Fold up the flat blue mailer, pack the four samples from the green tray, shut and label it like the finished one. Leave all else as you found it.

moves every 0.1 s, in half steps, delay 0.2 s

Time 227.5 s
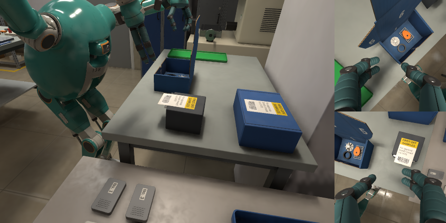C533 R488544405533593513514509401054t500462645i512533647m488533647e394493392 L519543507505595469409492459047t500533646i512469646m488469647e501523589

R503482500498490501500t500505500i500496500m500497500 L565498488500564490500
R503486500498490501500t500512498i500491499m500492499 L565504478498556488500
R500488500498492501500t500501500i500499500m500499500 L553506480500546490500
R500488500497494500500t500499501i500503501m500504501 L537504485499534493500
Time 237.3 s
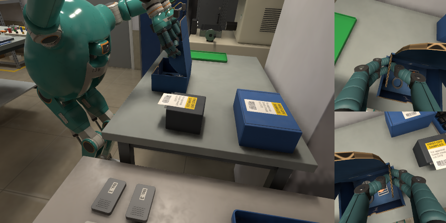C533 R511556445551584481459505409000t500494645i512507646m488509647e432495401 L520556492555583495499495400000t500505645i512492646m488489646e504516567

R495508504498496491500 L493508495498498494500
R488512504496494485500 L486512499496496485500
R487514506496496483500 L483514498496498480500e498492491
R488516507496498480500 L486516499496500480500e494480492
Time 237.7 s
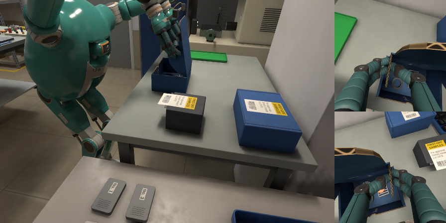C533 R510556445556581481460506409000t500494645i512507646m488509647e430495400 L519557492558581495501494400000t500505645i512492646m488489646e504516566

R491518505495498478500 L489516499496502480500e497488493
R494518505495498478500t500515492i500482491 L493518498495502478500e499498486
R498520504495498478500 L496520495495502478500e499496483
R503520503495498478500 L499518496497502477500e496488480
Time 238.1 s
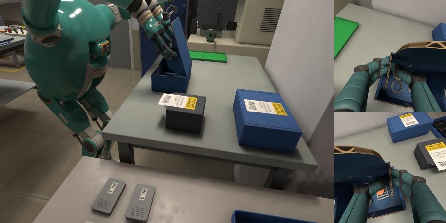C533 R507559446568570479462509408000t500494645i512508646m488509647e429497398 L516559492571570493500491400000t500505645i512492646m488489646e504513565

R504520502495498478500 L501518494498500478500i500518491m500513495e494482474
R505522503495498478500 L501520494496500480500e493484469
R505522503495498478500 L501520494497502477500e494484467
R504520505494498479500 L499518496495502478500e492484465
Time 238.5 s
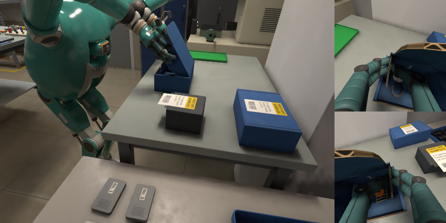C533 R507562446579557477464512407000t500494645i512508646m488509647e432501397 L516563492582557492499488401000t500505645i512492646m488489646e503510560

R503514503497500487500 L499512496497502487500
Ri500481490m500487494
hold
hold
